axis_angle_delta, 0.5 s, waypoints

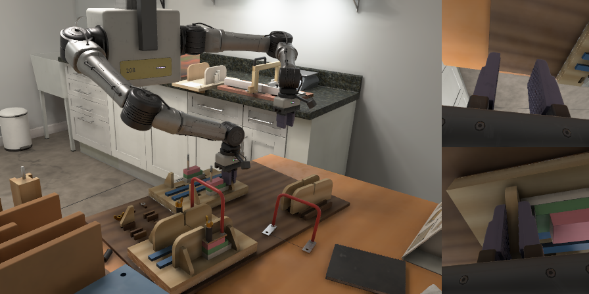R 433 133 80, 0 0 -100, 8 -100 0, 11. L 438 390 249, 0 0 -100, 8 -100 0, 33. Base. Camera 1436 -668 698, -74 56 -36, 60 80 3

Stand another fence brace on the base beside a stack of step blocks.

right position: -0.2 -0.2 -1.5; rotation: 0.80 -0.04 -0.60 0.3; gripper: 0.0
left position: 0.0 0.0 0.1
base: 0.0 0.0 0.0
